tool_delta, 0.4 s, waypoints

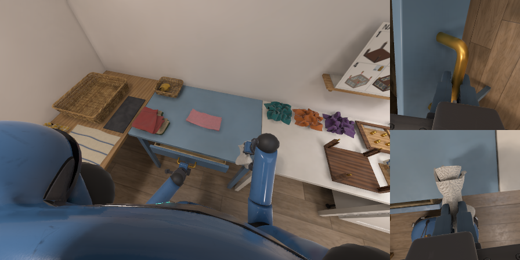R 279 668 309, 7 96 29, 98 -1 -22, 11. L -57 916 330, 17 76 63, -20 65 -73, 14. Base. Camera 1610, 0 83 56, 100 0 0

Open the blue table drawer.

R500500499500500500497 L501585427478501500496 B500500500
